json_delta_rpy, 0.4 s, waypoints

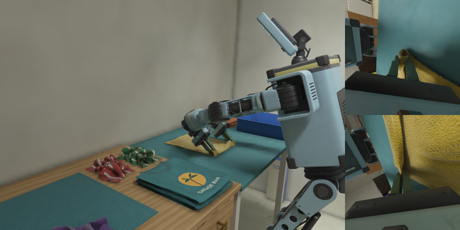R 449 -108 831, -79 0 -62, 62 -1 -79, 5. L 449 122 832, -78 -1 -63, 63 1 -78, 18. Base. Camera -260 1378 1381, 60 -76 -24, -78 -63 2

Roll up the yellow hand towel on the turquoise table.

{"right": {"position": {"x": -0.3, "y": -0.2, "z": 0.0}, "rotation": {"roll": 0.0, "pitch": 0.2, "yaw": 0.0}, "grip": 0.00}, "left": {"position": {"x": 8.5, "y": -1.5, "z": 11.4}, "rotation": {"roll": 0.1, "pitch": -4.4, "yaw": 0.0}, "grip": 0.22}, "base": {"forward": 0.1, "left": -0.1, "turn_left": 0.0}}
